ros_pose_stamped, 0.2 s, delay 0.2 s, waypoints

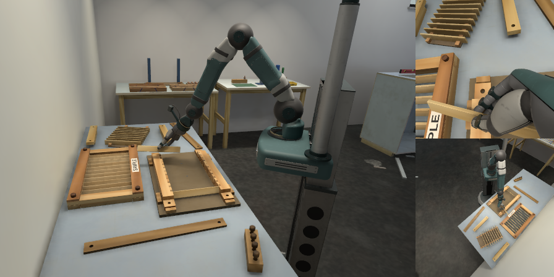R 596 63 94, 51 62 -60, 26 -77 -58, 2, tips 15 38 125, 21 54 126, 4 55 125. Base. Camera 72 1125 617, 25 -89 -37, -96 -29 5
pose: {position: {x: 0.5961, y: 0.0630, z: 0.0940}, orientation: {x: -0.893, y: -0.034, z: -0.296, w: 0.337}}
gripper: {position: 0.0020}
thumb: {thumb_x: 0.0150, thumb_y: 0.0380, thumb_z: 0.1248}
index: {index_x: 0.0213, index_y: 0.0545, index_z: 0.1257}
middle: {middle_x: 0.0043, middle_y: 0.0555, middle_z: 0.1252}
base: {forward: 0.0000, left: 0.0000, turn_left: 0.000}

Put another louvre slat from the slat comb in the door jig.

pose: {position: {x: 0.5942, y: 0.0635, z: 0.0956}, orientation: {x: -0.893, y: -0.036, z: -0.299, w: 0.334}}
gripper: {position: 0.0000}
thumb: {thumb_x: 0.0159, thumb_y: 0.0464, thumb_z: 0.1224}
index: {index_x: 0.0202, index_y: 0.0468, index_z: 0.1229}
middle: {middle_x: 0.0045, middle_y: 0.0517, middle_z: 0.1235}
base: {forward: -0.1085, left: -0.0106, turn_left: 0.202}
